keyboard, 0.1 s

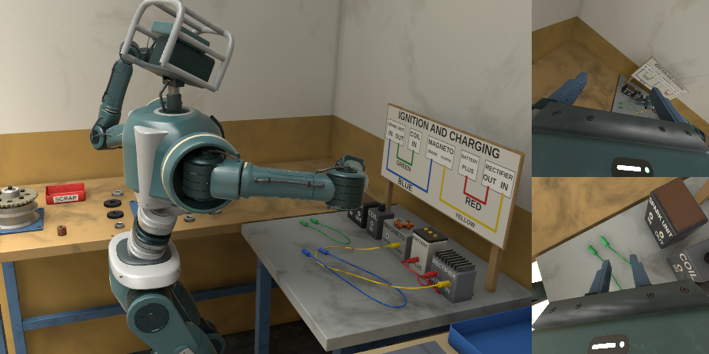R 234 630 1517, -7 79 61, 99 1 11, 34. L -229 269 1758, 92 29 28, 38 -41 -83, 110. Base. Camera 732, 1 34 94, 100 -3 0

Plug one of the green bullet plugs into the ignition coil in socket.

R> a6 f4 w8 q5
